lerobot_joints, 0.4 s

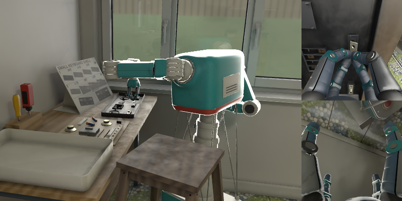R joints -31 6 -16 133 0 -98 0, 152 -253 553, -2 2 -100, 99 13 -2, 126, tips 0 -73 123, 72 0 123, 0 72 123, -72 0 123. L joints 81 44 -72 101 -95 87 -26, 457 130 785, -1 0 -100, -17 -99 1, 2, tips 0 7 122, 8 0 122, 0 -9 122, -8 0 122. Torso joints 312. Base. Camera -731 1392 1291, 61 -74 -29, -76 -64 3
{"right_j1.pos": -31.2, "right_j2.pos": 6.0, "right_j3.pos": -16.1, "right_j4.pos": 132.6, "right_j5.pos": 0.2, "right_j6.pos": -97.8, "right_j7.pos": 0.4, "right_grip.pos": 100, "right_thumb_x.pos": 0.0, "right_thumb_y.pos": -72.6, "right_thumb_z.pos": 123.2, "right_index_x.pos": 72.4, "right_index_y.pos": 0.0, "right_index_z.pos": 123.3, "right_middle_x.pos": 0.0, "right_middle_y.pos": 72.4, "right_middle_z.pos": 123.3, "right_ring_x.pos": -72.4, "right_ring_y.pos": 0.0, "right_ring_z.pos": 123.3, "left_j1.pos": 81.0, "left_j2.pos": 43.8, "left_j3.pos": -71.9, "left_j4.pos": 101.2, "left_j5.pos": -94.8, "left_j6.pos": 87.2, "left_j7.pos": -26.4, "left_grip.pos": 1, "left_thumb_x.pos": 0.0, "left_thumb_y.pos": 6.5, "left_thumb_z.pos": 121.9, "left_index_x.pos": 8.0, "left_index_y.pos": 0.0, "left_index_z.pos": 121.8, "left_middle_x.pos": 0.0, "left_middle_y.pos": -8.6, "left_middle_z.pos": 122.4, "left_ring_x.pos": -7.8, "left_ring_y.pos": 0.0, "left_ring_z.pos": 122.0, "t1.pos": 311.7, "forward.pos": 0.0, "left.pos": 0.0, "turn_left.pos": 0.0}

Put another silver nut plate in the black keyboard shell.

{"right_j1.pos": -31.2, "right_j2.pos": 6.0, "right_j3.pos": -16.1, "right_j4.pos": 132.6, "right_j5.pos": 0.2, "right_j6.pos": -97.8, "right_j7.pos": 0.4, "right_grip.pos": 100, "right_thumb_x.pos": 0.0, "right_thumb_y.pos": -72.5, "right_thumb_z.pos": 123.2, "right_index_x.pos": 72.4, "right_index_y.pos": 0.0, "right_index_z.pos": 123.3, "right_middle_x.pos": 0.0, "right_middle_y.pos": 72.3, "right_middle_z.pos": 123.3, "right_ring_x.pos": -72.3, "right_ring_y.pos": 0.0, "right_ring_z.pos": 123.3, "left_j1.pos": 82.5, "left_j2.pos": 40.4, "left_j3.pos": -74.1, "left_j4.pos": 97.1, "left_j5.pos": -93.8, "left_j6.pos": 91.1, "left_j7.pos": -26.7, "left_grip.pos": 0, "left_thumb_x.pos": 0.0, "left_thumb_y.pos": -5.9, "left_thumb_z.pos": 113.6, "left_index_x.pos": -10.0, "left_index_y.pos": 0.0, "left_index_z.pos": 109.8, "left_middle_x.pos": 0.0, "left_middle_y.pos": 10.4, "left_middle_z.pos": 109.4, "left_ring_x.pos": 11.5, "left_ring_y.pos": 0.0, "left_ring_z.pos": 109.0, "t1.pos": 311.7, "forward.pos": 0.1, "left.pos": 0.0, "turn_left.pos": 0.0}
